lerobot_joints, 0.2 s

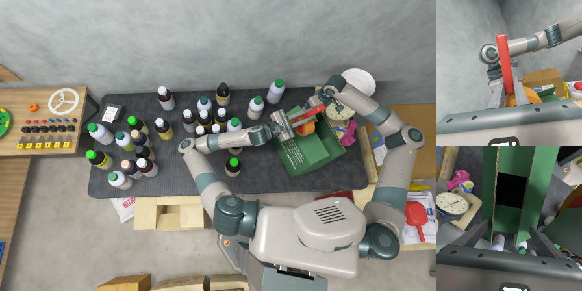R joints 84 25 -81 88 83 -93 30, 674 -98 1181, 5 3 -100, -54 84 0, 116. L joints 46 36 -54 134 23 -37 25, 566 -44 1348, 55 -84 -1, -82 -53 -23, 22. Torso joints 931. Base. Camera 39 260 2279, 32 7 -95, 18 -98 -2
{"right_j1.pos": 84.3, "right_j2.pos": 24.9, "right_j3.pos": -81.5, "right_j4.pos": 88.2, "right_j5.pos": 82.5, "right_j6.pos": -92.8, "right_j7.pos": 29.8, "right_grip.pos": 91, "left_j1.pos": 46.0, "left_j2.pos": 35.6, "left_j3.pos": -54.0, "left_j4.pos": 134.3, "left_j5.pos": 22.7, "left_j6.pos": -36.8, "left_j7.pos": 25.3, "left_grip.pos": 17, "t1.pos": 931.0, "forward.pos": 0.0, "left.pos": 0.0, "turn_left.pos": 0.0}

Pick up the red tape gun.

{"right_j1.pos": 81.4, "right_j2.pos": 24.0, "right_j3.pos": -83.0, "right_j4.pos": 87.3, "right_j5.pos": 79.8, "right_j6.pos": -89.7, "right_j7.pos": 29.7, "right_grip.pos": 91, "left_j1.pos": 40.9, "left_j2.pos": 29.0, "left_j3.pos": -59.9, "left_j4.pos": 137.6, "left_j5.pos": 8.5, "left_j6.pos": -42.4, "left_j7.pos": 17.3, "left_grip.pos": 0, "t1.pos": 931.0, "forward.pos": 0.0, "left.pos": 0.0, "turn_left.pos": 0.0}
